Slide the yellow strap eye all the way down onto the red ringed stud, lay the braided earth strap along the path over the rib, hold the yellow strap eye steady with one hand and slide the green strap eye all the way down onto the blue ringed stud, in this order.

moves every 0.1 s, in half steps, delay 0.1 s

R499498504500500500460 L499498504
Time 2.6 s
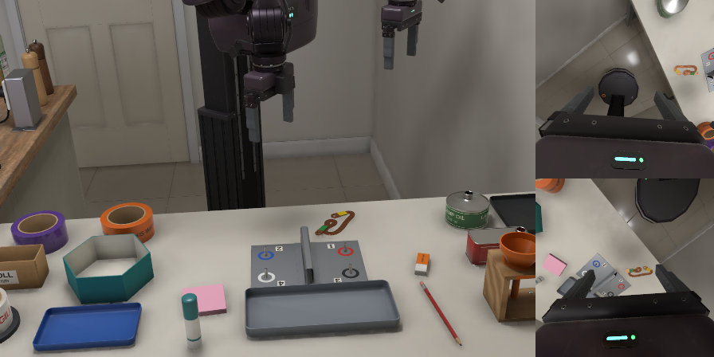C527 R495628556500600500558500582110e427533576 L570612611500600500443500418110e587536683

R501500496500490500460
R505502486500476500460
R508506474500458500500 L500500503
R511510463499440499500
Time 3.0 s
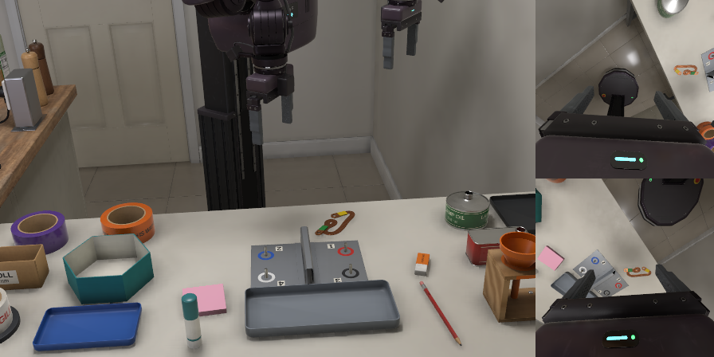C527 R496629554500600501546500589107e429533575 L570612611500600500443500418110e587536683

R514512457499432499460
R515512456497430500460e544486484
R516510457499430501500e546482487
R516510457500428500500e546486487
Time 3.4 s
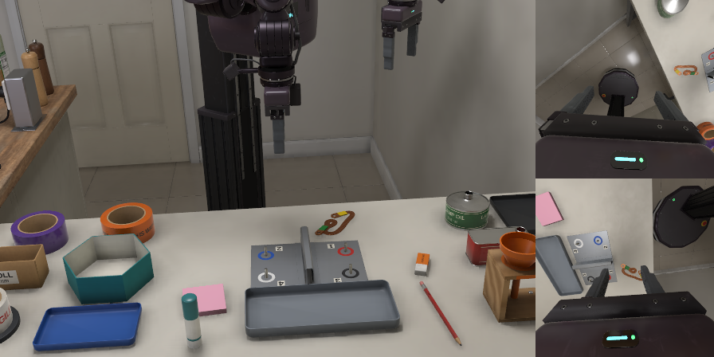C527 R499632543500600500495500600050e436531572 L570612611500600500443500418110e587536683

R514512457499428499500e545490488
R514510457499430499500e546490487
R515510456499430499500e549492487
R515512456499430499500e554494488
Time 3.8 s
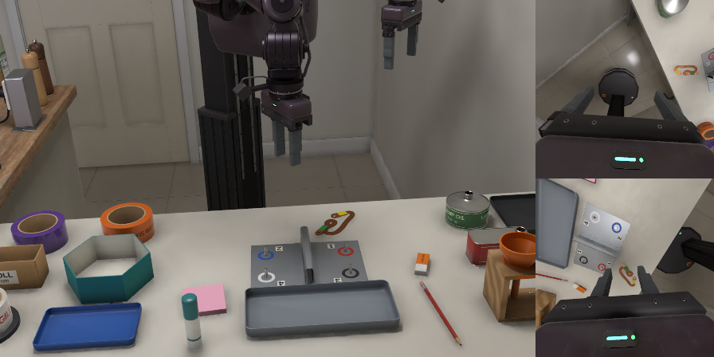C527 R503635533500600500444500583046e445528570 L570612611500600500443500418110e587536683

R515510456500430500500
R515510456500428500500
R516510457499428499500e545510485
R514510457499430499500e535520481
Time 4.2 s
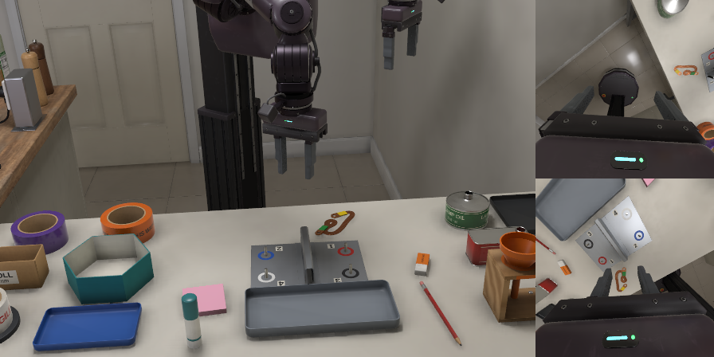C527 R506638522499600500408499540046e457527568 L570612611500600500443500418110e587536683

R511508463499440499500e528524480
R510506473499454499500e525518486
R505504486499472499500e521510493
Re513506496
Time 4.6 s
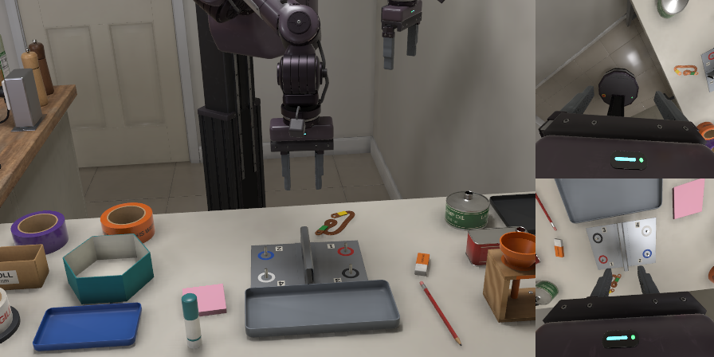C527 R509641514500600500400500500046e463530564 L570612611500600500443500418110e587536683

R497496503499498501500
hold
hold
R500504503 L499504501
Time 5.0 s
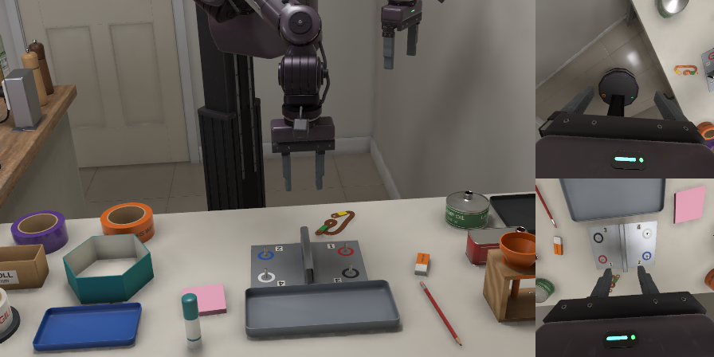C527 R509640514500600500400500497046e464530564 L570612611500600500443500418110e587536683

R500514503e504522496 L500516503e497518494
R500528503e503538497 L500530503e499534496
R497542503e506546497 L499542504e499544496
R499550501e508548494 L499550504e501548496
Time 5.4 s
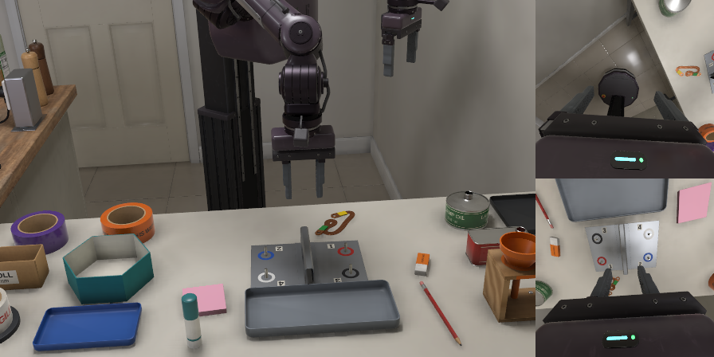C527 R509646514500600500400500498046e463534564 L570617611500600500443500418110e587540683

R499544504e507546496 L499546504e500544494
R500538503e506542497 L500538503e499540496
R500534503e507540498 L499536504e499540496
R499532504e506540500 L499534504e497538497
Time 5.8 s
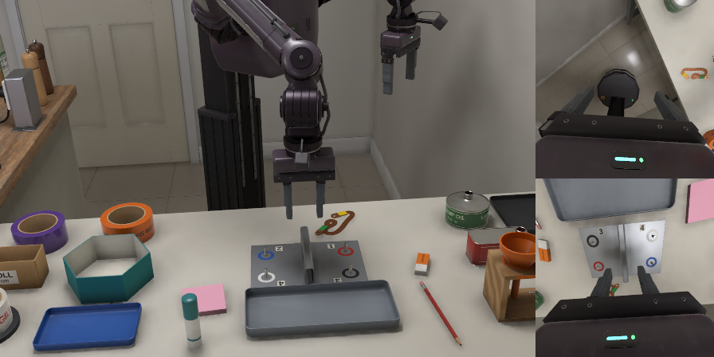C527 R509656514500600500400500498046e464544563 L570627611500600500443500418110e588549683

R499534504e506540500 L500536503e496540496
R499538504e507544498 L500538503e497542494
R500534503e506542500 L500534503e496540496
R500520503e504532501 L500522503e494530497
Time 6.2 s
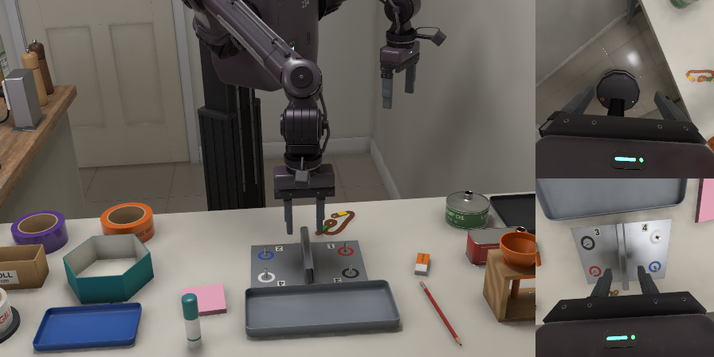C527 R509665514500600500400500498046e464553564 L570636611500600500443500418110e588558683

Re504514501
hold
hold
hold
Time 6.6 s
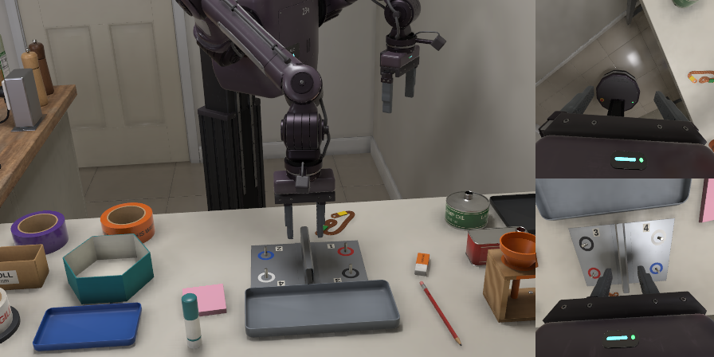C527 R509666514500600500400500498046e463556564 L570638611500600500443500418110e587562683

hold
R500510500
R500524500
R500538500501500499500
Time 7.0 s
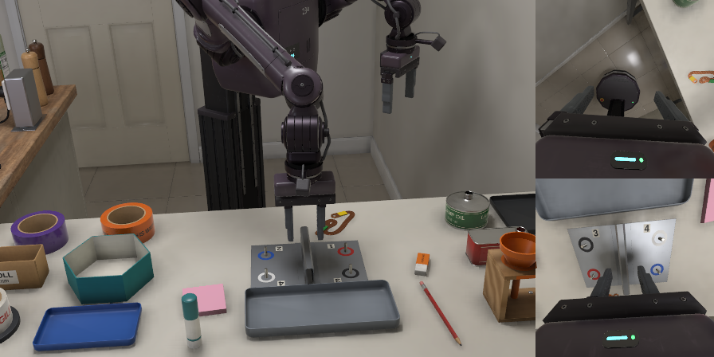C527 R509668514499600500400499498046e464557564 L570638611500600500443500418110e587562683

R501544499
R501538499
R500526500
R499512501 L499498504
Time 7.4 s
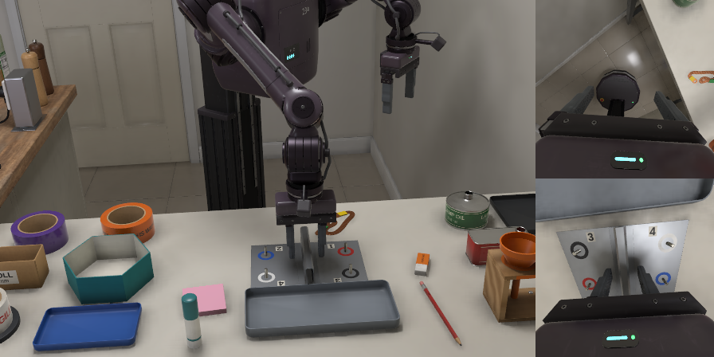C527 R510677513500600501400500497046e466562561 L570638611500600500443500418110e587562683

R499502504
hold
R500496503499500499460
R500498503500500500460
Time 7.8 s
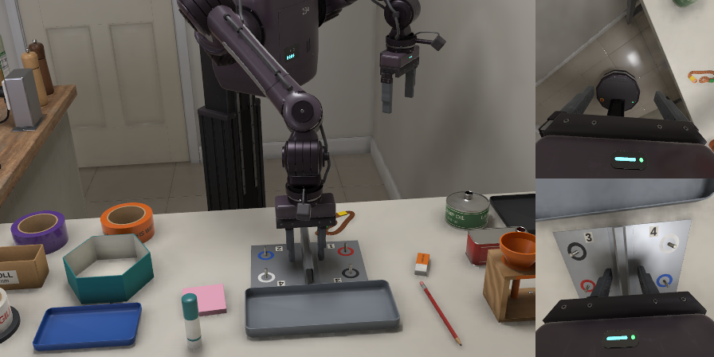C527 R510678513500600500400500498046e466563560 L570638611500600500443500418110e587562683

R500498503500500500460
hold
R497496503500500500461
R497498503
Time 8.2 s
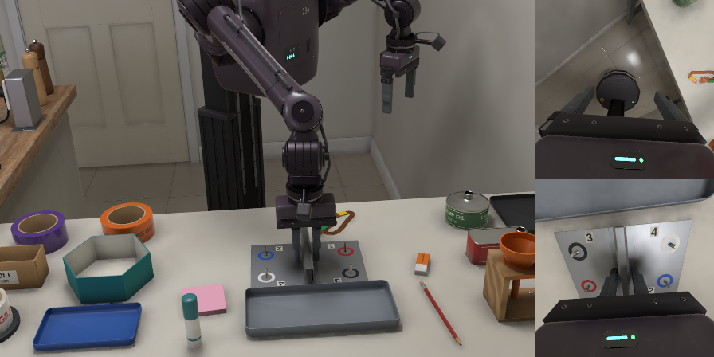C527 R510678513500600500400500498017e466563560 L570638611500600500443500418110e587562683

hold
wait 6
R499494504
R496488507
R487480516499498499500
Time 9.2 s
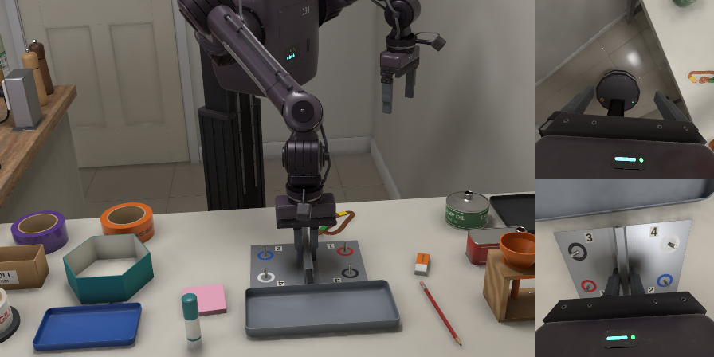C527 R509678513500600501400500498016e466563560 L570638611500600500443500418110e587562683

R476472524499496499500
R462474539500490500500
R450478552500484500500
R443486556500484500500
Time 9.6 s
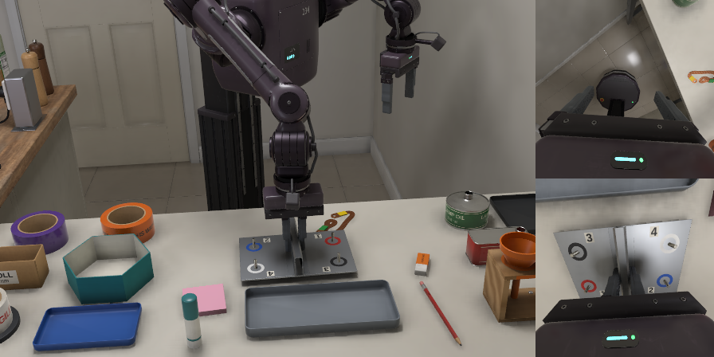C527 R504676518500600501400501493016e459559563 L570638611500600500443500418110e587562683

R443492556500484500500
R444494557500484500500e464482523
R447492554500486500500e471478527
R453490549499488501500
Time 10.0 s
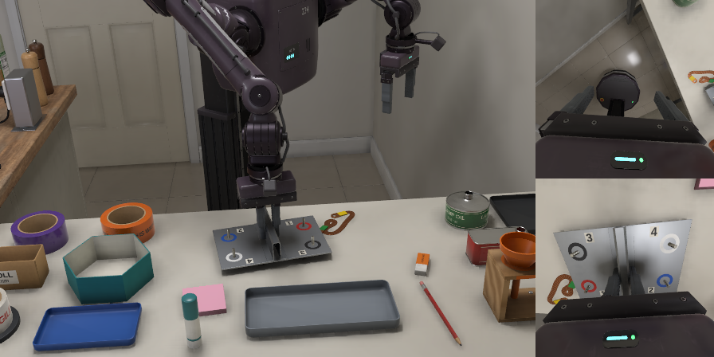C527 R490675531501600500402501479016e447555568 L570638611500600500443500418110e587562683

R461492540499490501500
R474492527500494500500
R483492517501496501500
R492492509
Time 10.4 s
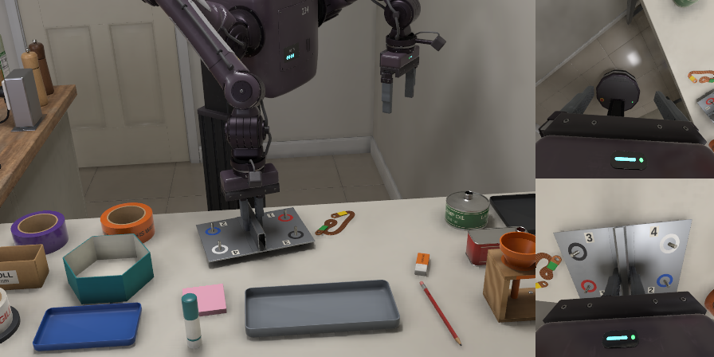C527 R483675538500600500404500473016e441551574 L570638611500600500443500418110e587562683

hold
hold
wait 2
R500492506
R499490507
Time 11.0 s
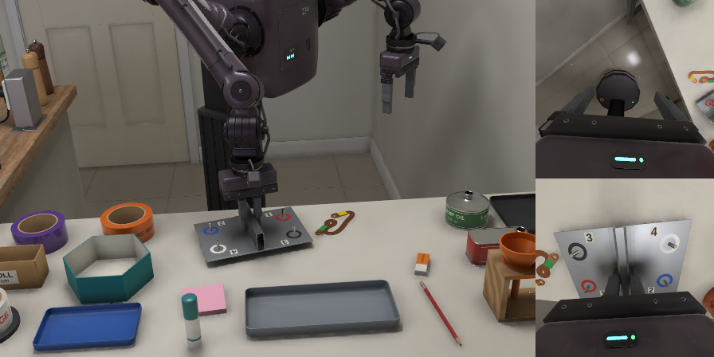C527 R482675539500600501404500472016e441551574 L570638611500600500443500418110e587562683

hold
hold
hold
hold
R500496503
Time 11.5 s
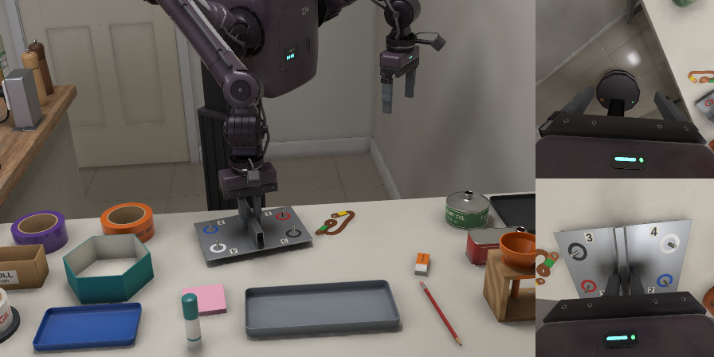C527 R482675539500600501404500472016e441550575 L570638611500600500443500418110e587562683

R500500503
R499502504
R499500504
R500500503
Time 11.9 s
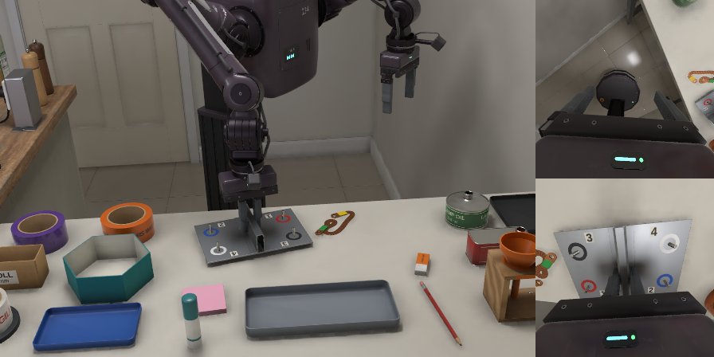C527 R482677539500600501404500472016e441551574 L570638611500600500443500418110e587562683

R500500503
R500500503
R499498504
hold
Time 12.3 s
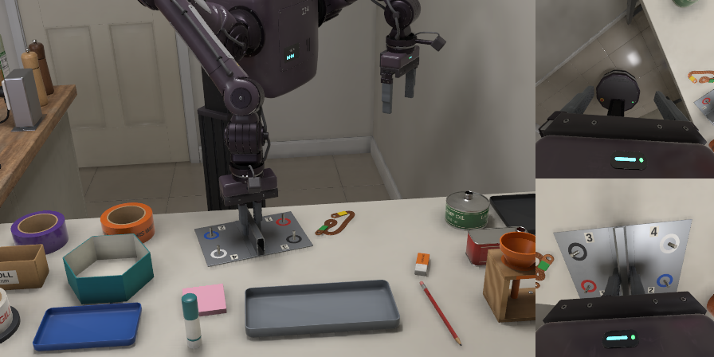C527 R482678539500600500404500472016e441553572 L570638611500600500443500418110e587562683

hold
hold
R500500503499500499520
hold
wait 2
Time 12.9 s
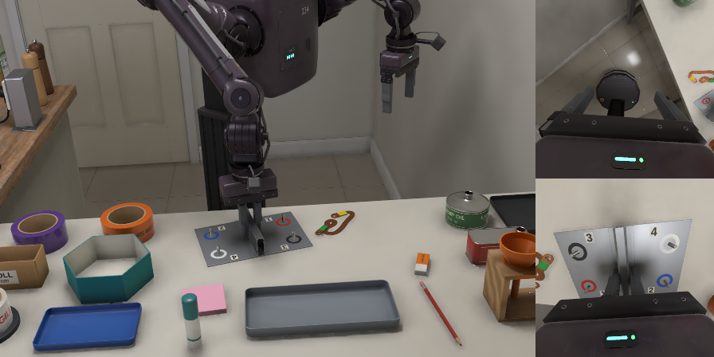C527 R482678539500600500404500472017e441553572 L570638611500600500443500418110e587562683

R499498504500500500500
hold
R500496503
R499482501
